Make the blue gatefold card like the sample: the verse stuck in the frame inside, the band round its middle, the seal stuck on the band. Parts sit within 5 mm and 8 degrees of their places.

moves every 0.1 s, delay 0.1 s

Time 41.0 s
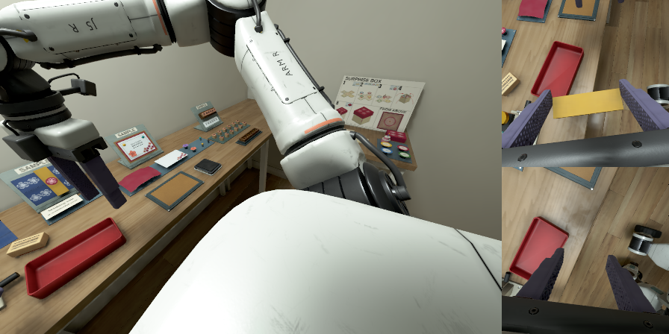C538 R422569309500600500596500473066e492494334 L401569269513582556598500478103e410515158 E433538

R500500499 B509500500
B519500500
B530500500
B540500500
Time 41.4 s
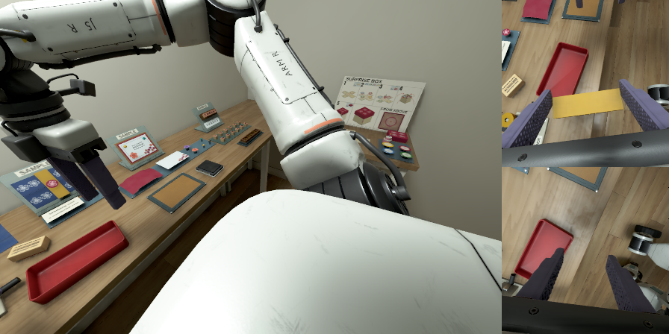C538 R422569309499600500596501473066e494494333 L401569269513582556598500478103e410515158 E433538

B549500500
B555500500
B560500500
L500500500 B563500500
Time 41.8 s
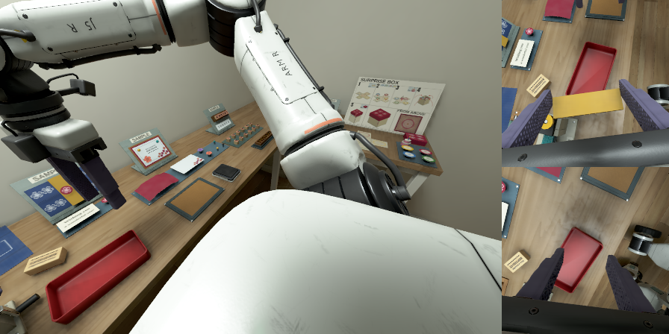C538 R422569309500600500596500473066e496494333 L401569269513582556598500478103e412515157 E433538

B565500500
B564500500
B562500500
B558500500
